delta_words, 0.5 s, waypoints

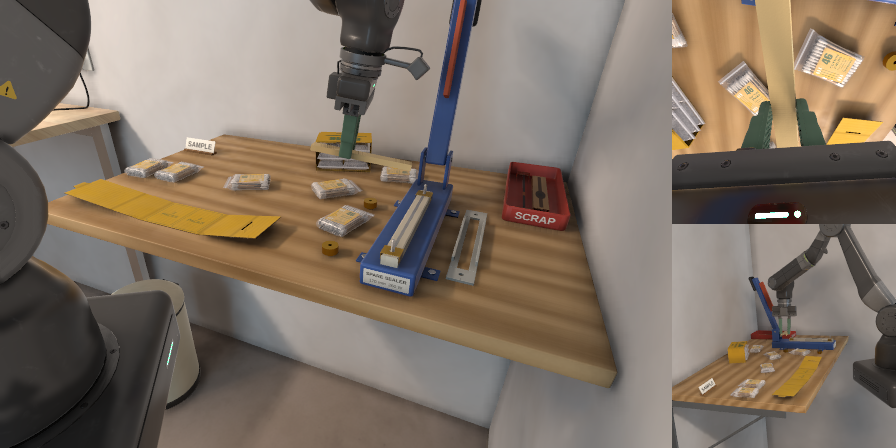R 22 195 635, -13 99 6, -20 3 -98, 25. Base. Camera 309, 0 47 88, 100 -1 0

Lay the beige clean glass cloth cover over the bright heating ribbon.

R right 64 down 2 near 121 tipaway 7 ccw 59 tipright 3 close 4 B500500500
